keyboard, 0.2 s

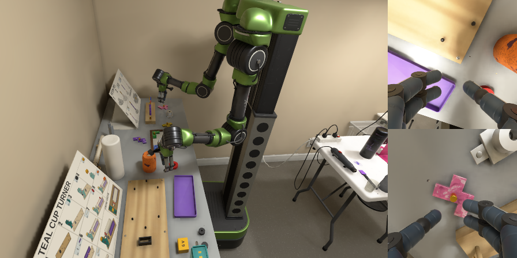R -174 821 1542, 0 100 0, -30 0 -95, 27, tips 0 -23 146, 12 22 146, -12 22 146. L -74 764 770, 0 100 0, -46 0 89, 27, tips 0 23 145, 12 -22 147, -12 -21 146. Base. Camera 1726, 5 57 82, 100 -8 0

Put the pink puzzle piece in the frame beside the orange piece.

R> d1 f13 s1 x7 thumb 0 5 0 index 0 -5 0 middle 0 -5 0
